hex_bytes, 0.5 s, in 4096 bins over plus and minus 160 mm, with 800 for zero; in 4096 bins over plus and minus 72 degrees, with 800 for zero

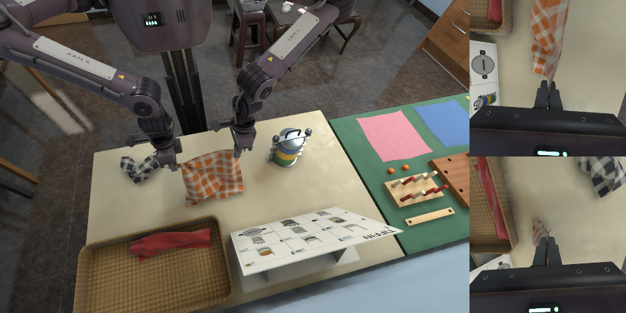R -199 659 347, 3 99 -14, -24 14 96, 3. L 12 660 400, -12 98 -17, -24 14 96, 2. Base. Camera 844, 1 86 51, 100 -1 0

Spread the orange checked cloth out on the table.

801A999A184B807803FFF7BFAA19A28447EE816FFF800800800
